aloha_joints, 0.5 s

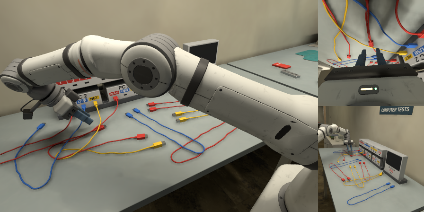R joints -30 62 42 -25 96 129, 687 250 67, -7 -53 -85, 99 -14 0, 29. Torso joints 404. Camera 141 381 412, 65 -55 -53, -67 -74 -5
[-0.520, 1.085, 0.726, -0.438, 1.683, 2.257, 0.27, 0.404]

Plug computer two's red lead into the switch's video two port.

[-0.507, 1.057, 0.830, -0.448, 1.600, 2.258, 0.27, 0.404]
